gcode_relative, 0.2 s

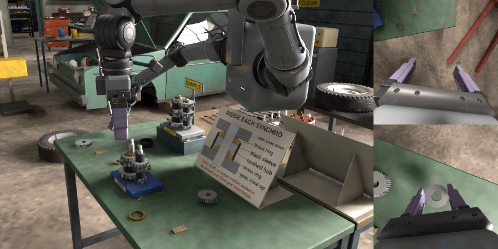R 488 -756 54, 40 -30 -87, -60 -80 0, 57. L 500 343 446, 0 0 -100, 0 100 0, 94. Base. Camera 529 1131 732, -22 -92 -34, -97 22 1

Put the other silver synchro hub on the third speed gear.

T1 G91 G1 X-0.9 Y20.4 Z15.5 A0.1 B0.2 C7.0 S47.0
